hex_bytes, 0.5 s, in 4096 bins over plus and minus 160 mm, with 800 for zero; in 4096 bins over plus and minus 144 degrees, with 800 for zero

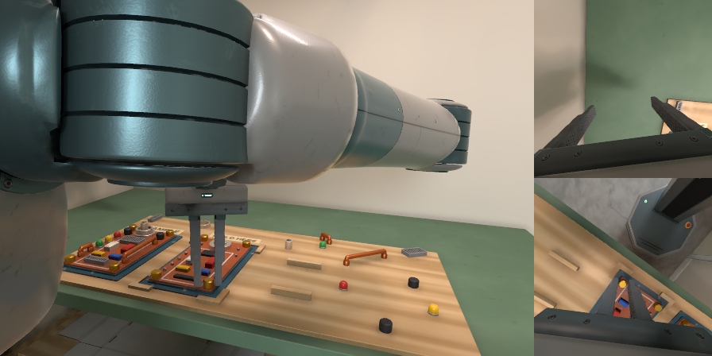R -94 291 556, 0 100 0, -99 0 -17, 23. L -475 216 1013, 0 100 0, 100 0 -5, 128. Base. Camera 328, 1 20 98, 100 -3 0

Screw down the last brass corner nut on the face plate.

8037FA8037FC800650D21800800800800800800000800800800
